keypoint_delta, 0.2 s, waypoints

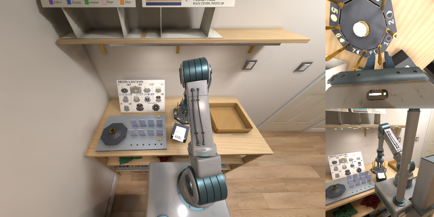R 183 705 556, 0 100 0, 53 0 -85, 26. Base. Head -1 49. Camera 811, 0 75 66, 100 0 0

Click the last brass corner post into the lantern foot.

R499500501502500500502500500 B500500501 E500500
